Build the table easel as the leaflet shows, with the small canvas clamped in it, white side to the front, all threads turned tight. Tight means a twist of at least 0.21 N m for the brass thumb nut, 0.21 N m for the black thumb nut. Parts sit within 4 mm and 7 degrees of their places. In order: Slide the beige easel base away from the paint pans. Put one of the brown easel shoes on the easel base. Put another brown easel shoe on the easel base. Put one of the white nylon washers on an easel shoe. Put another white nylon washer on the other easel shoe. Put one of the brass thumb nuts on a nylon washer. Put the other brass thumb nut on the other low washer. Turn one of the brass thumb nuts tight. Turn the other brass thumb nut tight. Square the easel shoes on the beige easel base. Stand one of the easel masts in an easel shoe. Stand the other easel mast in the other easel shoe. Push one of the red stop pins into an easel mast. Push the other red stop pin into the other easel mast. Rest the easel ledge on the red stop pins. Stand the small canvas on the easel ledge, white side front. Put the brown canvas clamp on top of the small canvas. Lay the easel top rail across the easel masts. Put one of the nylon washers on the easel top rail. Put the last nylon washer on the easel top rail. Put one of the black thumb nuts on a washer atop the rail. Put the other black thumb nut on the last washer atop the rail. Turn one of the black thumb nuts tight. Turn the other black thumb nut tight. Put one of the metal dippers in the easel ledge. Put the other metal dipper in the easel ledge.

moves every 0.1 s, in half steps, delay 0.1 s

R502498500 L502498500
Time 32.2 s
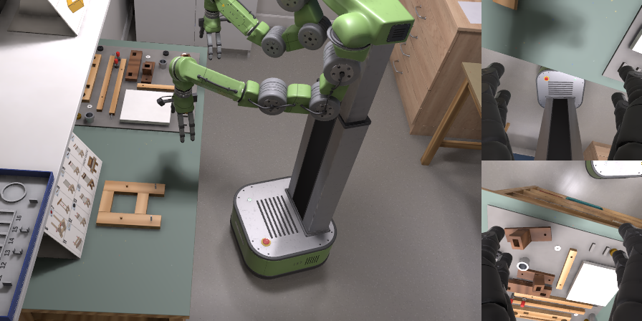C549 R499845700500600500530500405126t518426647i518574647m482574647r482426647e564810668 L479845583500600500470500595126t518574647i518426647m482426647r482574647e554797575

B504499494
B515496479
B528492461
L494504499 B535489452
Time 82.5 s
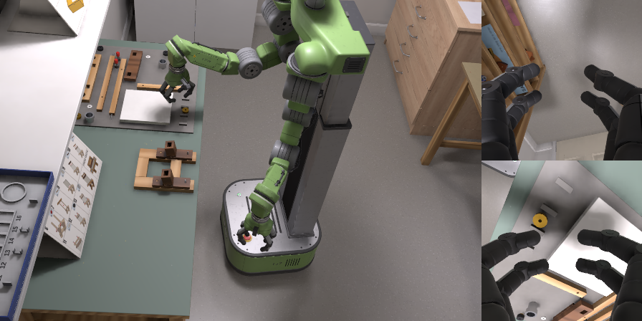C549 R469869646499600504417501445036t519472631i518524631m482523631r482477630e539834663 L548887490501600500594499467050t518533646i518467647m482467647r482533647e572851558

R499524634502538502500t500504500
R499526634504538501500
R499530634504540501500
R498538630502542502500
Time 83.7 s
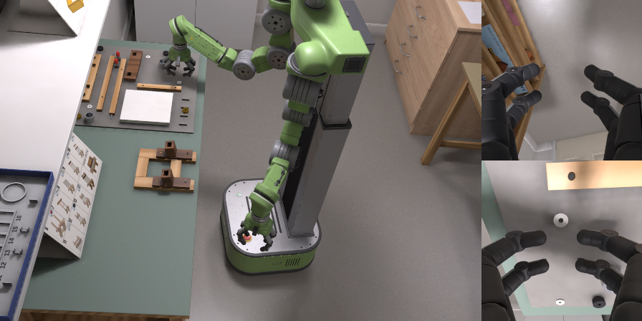C549 R468885699500600505400500500030t519477631i518523631m482523631r482477630e538848676 L548887490501600500594499467050t518533646i518467647m482467647r482533647e572851558

Re515458494
Re515460496
Re515460496
R502500498
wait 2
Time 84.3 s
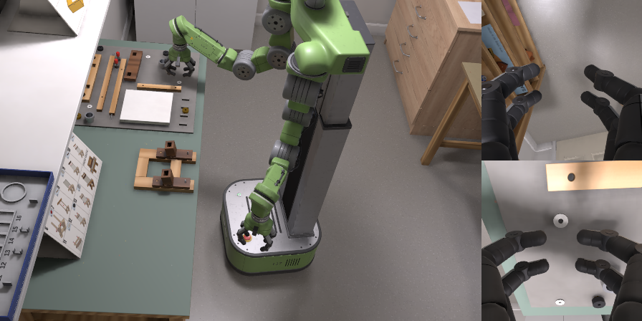C549 R468885699500600505400500500030t519477631i518523631m482523631r482477630e538848676 L548887490501600500594499467050t518533646i518467647m482467647r482533647e572851558

hold
R502522500
R504542499
R502546500
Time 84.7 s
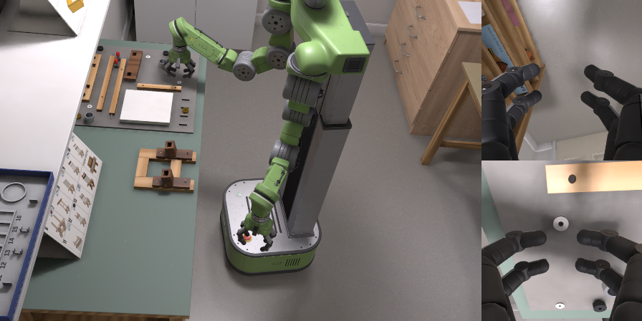C549 R468889699501600505400501500030t519477631i518523631m482523631r482477630e538849676 L548887490501600500594499467050t518533646i518467647m482467647r482533647e572851558

R502538502500500502500
R502522502
hold
R502502500
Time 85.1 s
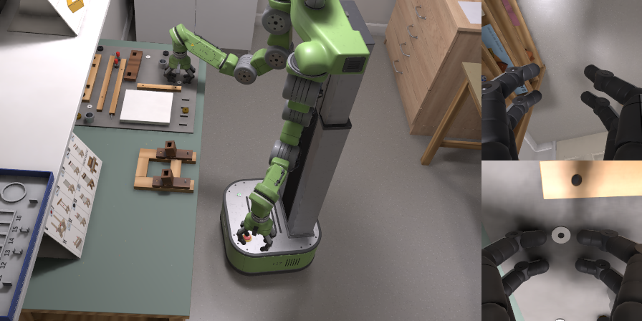C549 R468895699500600505400500500030t519477631i518523630m482523631r482477630e539853675 L548887490501600500594499467050t518533646i518467647m482467647r482533647e572851558

Rt500502500i500497500m500497500r500503500
Rt500504500i500495500m500495500r500505500
Rm500495500
Rt500503500i500495500m500495500r500505500
Rt500502500i500496500m500495500r500505500
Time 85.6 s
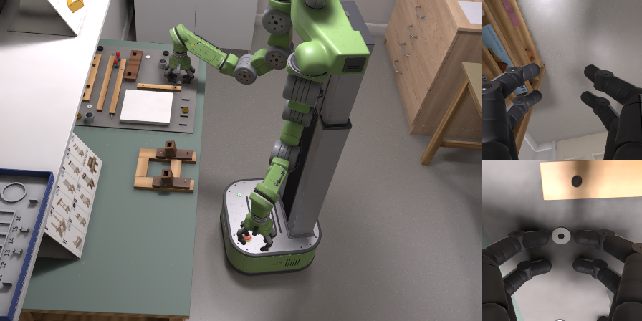C549 R468895699500600505400500500023t519481630i518519630m482519631r482481630e539853675 L548887490501600500594499467050t518533646i518467647m482467647r482533647e572851558

Rt500502500i500496500m500495500r500505500
Rt500503500i500496500m500495499r500505500
Rt500503501i500496501m500495500r500505500
Rt500504501i500496501m500495500r500505500
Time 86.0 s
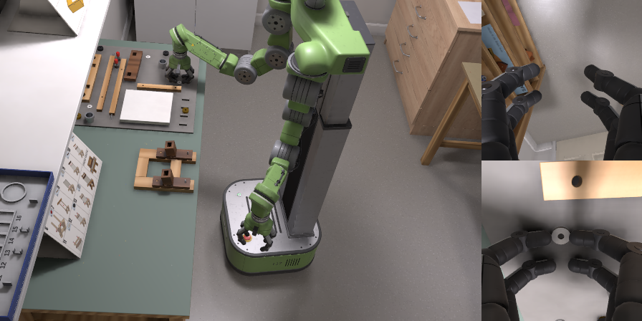C549 R468895699500600505400500500016t519483630i518515630m482514631r482486630e540853675 L548887490501600500594499467050t518533646i518467647m482467647r482533647e572851558

Rt500499500i500501500m500495500r500505500
Ri500501500m500495500r500505500
Rm500495500r500505500
Rt500501500i500499500m500499500r500501500
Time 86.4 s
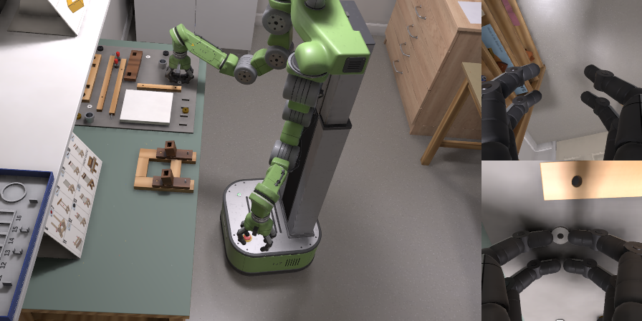C549 R468895699500600505400500500015t519484630i518514630m482508631r482492631e540853675 L548887490501600500594499467050t518533646i518467647m482467647r482533647e572851558

Rt500504500i500496499m500497498r500502498
Rt500505499i500495498m500496497r500504497
Rt500505499i500494498m500495497r500505497
hold
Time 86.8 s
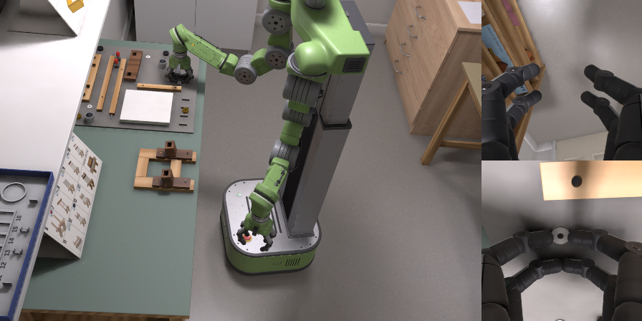C549 R468895699500600505400500500014t519485630i518514630m482506630r482493630e540853675 L548887490501600500594499467050t518533646i518467647m482467647r482533647e572851558

hold
R502492502
R502482502
R500476500
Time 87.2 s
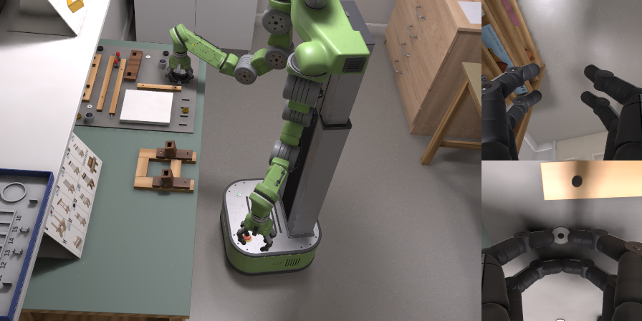C549 R468895699500600505400500500013t519485631i518514631m482506630r482494630e539853675 L548887490501600500594499467050t518533646i518467647m482467647r482533647e572851558

R500474500500498500500
R503470491500496500500
R503464479500490500500
R506456448500478498500
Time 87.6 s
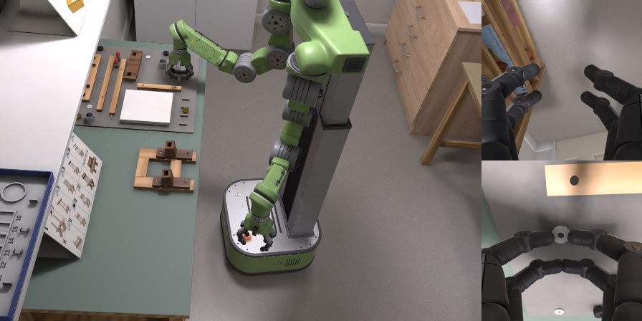C549 R468889698500600505400500499013t519485631i518514631m482506630r482494630e539851675 L548887490501600500594499467050t518533646i518467647m482467647r482533647e572851558

R507450416498468498500
R509452391498464500500
R512456381498462500500
R513462376498462498500
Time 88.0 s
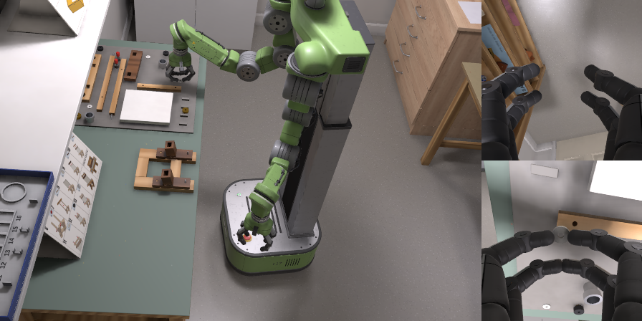C549 R469880682499600505402500479013t519485631i518514631m482506630r482494630e541845671 L548887490501600500594499467050t518533646i518467647m482467647r482533647e572851558

R511468377498464498500
R511472375498464498500
R510474373498464498500
R512474373498464500500
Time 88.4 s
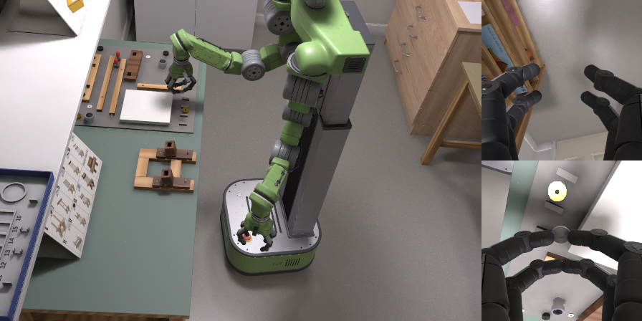C549 R471873656498600504412500453013t519485631i518514631m482506630r482494630e543839666 L548887490501600500594499467050t518533646i518467647m482467647r482533647e572851558

R512476373498466500500
R512480371498466500500
R510482373498466500500
R510484373496464501500
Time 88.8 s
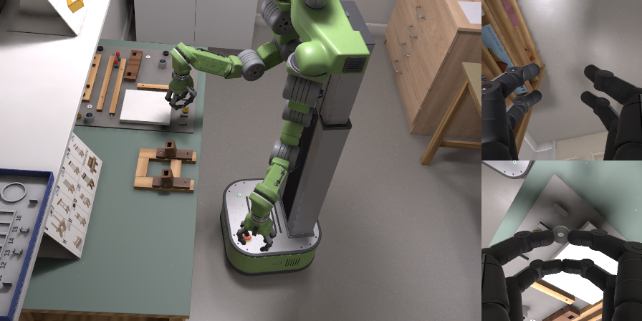C549 R474868629497600504426501433013t519485631i518514631m482506630r482494630e539834658 L548887490501600500594499467050t518533646i518467647m482467647r482533647e572851558

R510486371496464501500
R512490371498464500500
R512494371498464500500
R512498371498464500500
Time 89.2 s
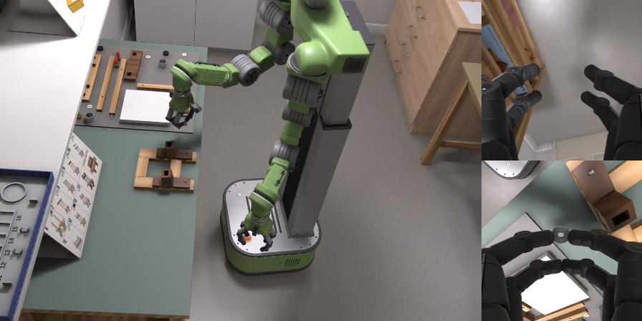C549 R476865602497600503446501416013t519485631i518514631m482506630r482494630e533831646 L548887490501600500594499467050t518533646i518467647m482467647r482533647e572851558

R510502371498464500500
R510508373496462501500
R511516375496462501500
R509530379496460503500
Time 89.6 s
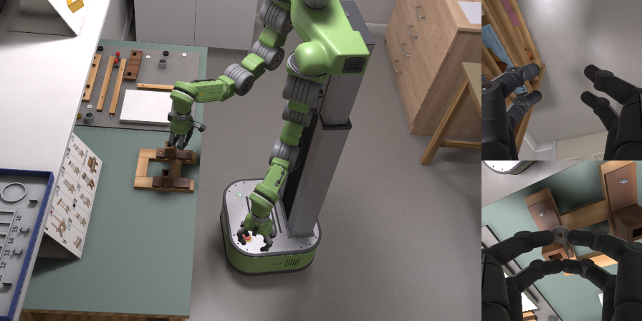C549 R478866575497600502470501405013t519485631i518514631m482506630r482494630e527829629 L548887490501600500594499467050t518533646i518467647m482467647r482533647e572851558

R509544389496460503500
R508556420496470503500
R505558455496480503500
R501538484
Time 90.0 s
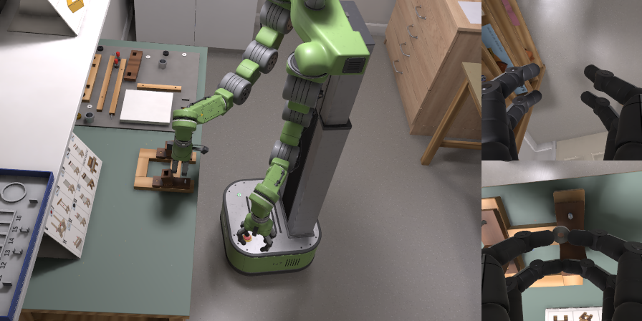C549 R480875552496600502496501400013t519485631i518514631m482506630r482494630e525827615 L548887490501600500594499467050t518533646i518467647m482467647r482533647e572851558

R499514496
R500500502
hold
R500502502500500500500
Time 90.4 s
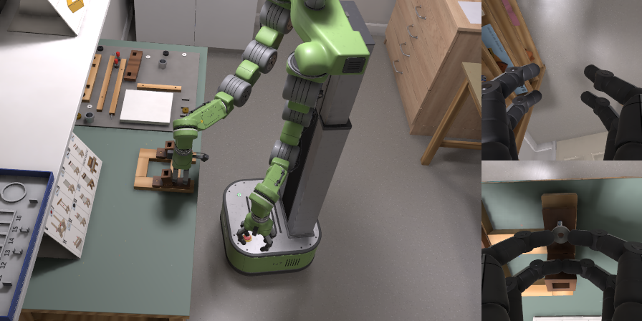C549 R480880550495600500500500400013t519485631i518514631m482506630r482494630e525828614 L548887490501600500594499467050t518533646i518467647m482467647r482533647e572851558

R500514502502498500500
R501524504502498502500
R503518504502500502500
hold
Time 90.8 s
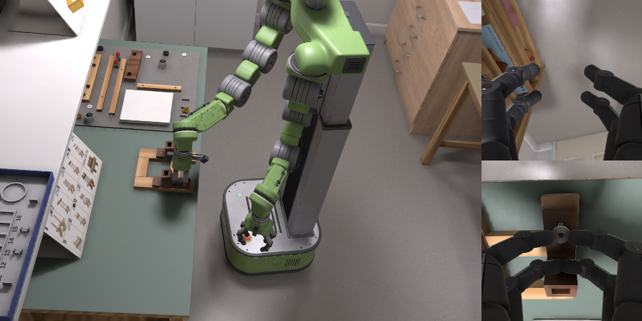C549 R480883550495600501501501400013t519485631i518514631m482506630r482494630e525829614 L548887490501600500594499467050t518533646i518467647m482467647r482533647e572851558

hold
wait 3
R501498504
hold
hold
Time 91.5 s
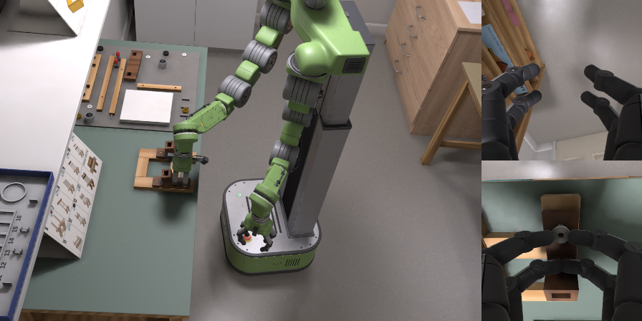C549 R480884550494600502500502400013t519485631i518514631m482506630r482494630e525829613 L548887490501600500594499467050t518533646i518467647m482467647r482533647e572851558

hold
R502504502
R504512501
R504514501
R502510502
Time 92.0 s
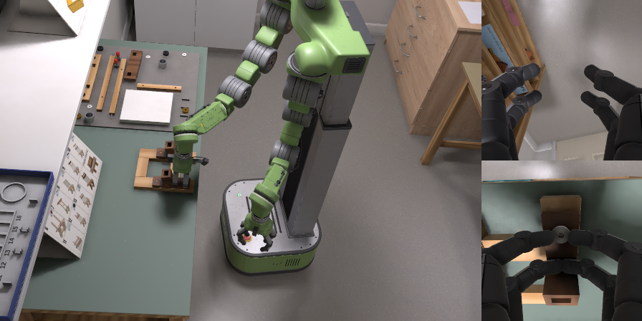C549 R480886550494600502500502400013t519485631i518514631m482506630r482494630e525829614 L548887490501600500594499467050t518533646i518467647m482467647r482533647e572851558

R500512502500500500500
R500514502
R503510504
hold
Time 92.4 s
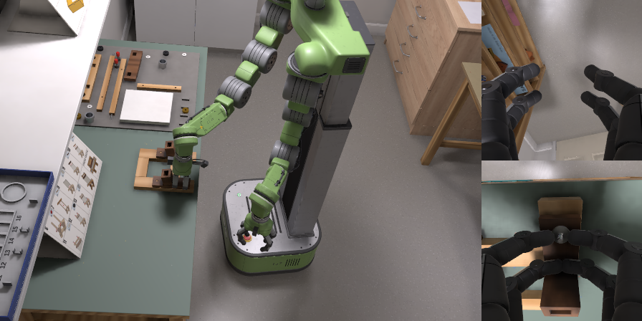C549 R480889550495600502500502400013t519485631i518514631m482506630r482494630e525830613 L548887490501600500594499467050t518533646i518467647m482467647r482533647e572851558

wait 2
Rt500503498i500495498m500497498r500503498
Rt500501499i500498499m500499499r500501499
Rt500499500i500501500m500501500r500499500
Rt500498500i500502500m500501500r500499500
Rt500497500i500503500m500502500r500498500
Rt500496500i500504500m500505500r500495500
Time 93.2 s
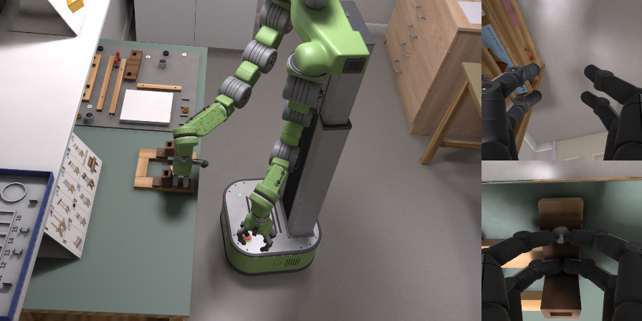C549 R480889550495600502500502400015t519484631i518515631m482507630r482492630e525830614 L548887490501600500594499467050t518533646i518467647m482467647r482533647e572851558

Rt500492501i500509500m500514500r500487500
Rm500514501r500486501
Rt500496500i500505500
hold
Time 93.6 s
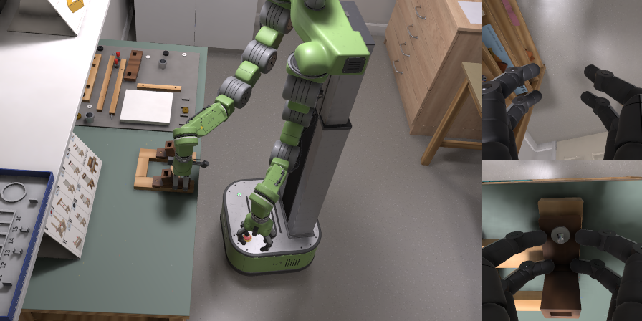C549 R480889550495600502500502400030t519477631i518523631m482519630r482481630e525830614 L548887490501600500594499467050t518533646i518467647m482467647r482533647e572851558

hold
Rm500501500
R500496502
R500482502
R502468502t500501500
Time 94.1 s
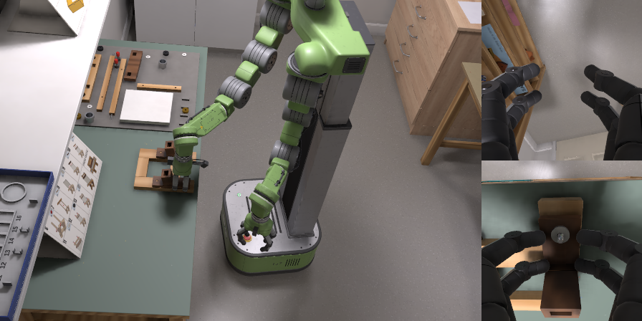C549 R480888550495600502500502400031t519476631i518523631m482522631r482478631e525830614 L548887490501600500594499467050t518533646i518467647m482467647r482533647e572851558

R502460502
R502464502
R502476502
hold
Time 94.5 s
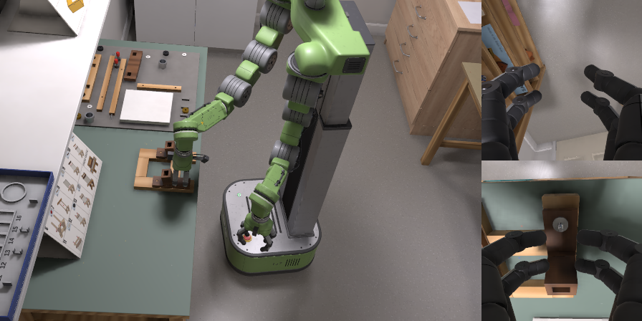C549 R480881550494600502500502400030t519477631i518523631m482523631r482478631e525828613 L548887490501600500594499467050t518533646i518467647m482467647r482533647e572851558

hold
hold
R501472516500506500500
R500446536500512500500
R497438571500522500500
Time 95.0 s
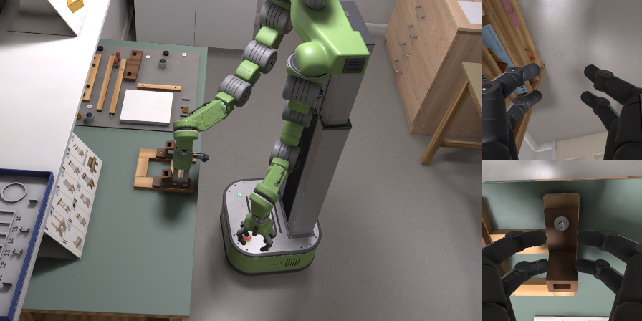C549 R480879551495600502499502400030t519477631i518523631m482523631r482478631e525828614 L548887490501600500594499467050t518533646i518467647m482467647r482533647e572851558

R496446604500530500500
R495458624500532498500
R494468630500532498500
R495478632502530498500
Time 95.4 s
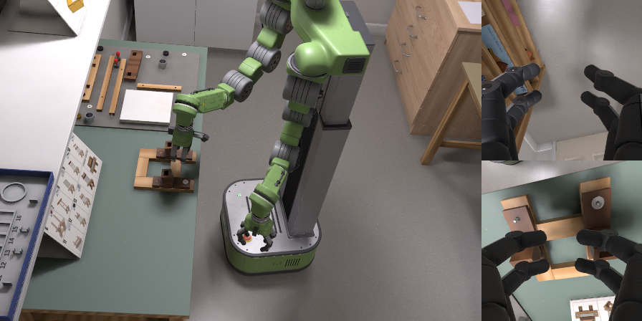C549 R479868570495600502480501402030t519477631i518523631m482523631r482477631e527831626 L548887490501600500594499467050t518533646i518467647m482467647r482533647e572851558

R495484632502530500500
R495490634502530500500
R495494634502528500500
R495496634502528498500
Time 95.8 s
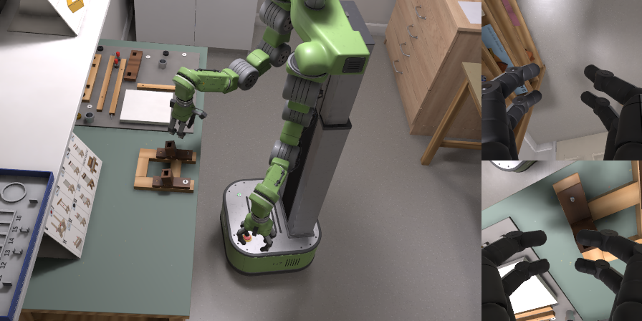C549 R477864597495600502460500408030t519477631i518523631m482523631r482477631e533831643 L548887490501600500594499467050t518533646i518467647m482467647r482533647e572851558

R495498634502528498500
R495502634502528500500
R495504634502526500500e539488553 Le500502500
R495506634502526500500
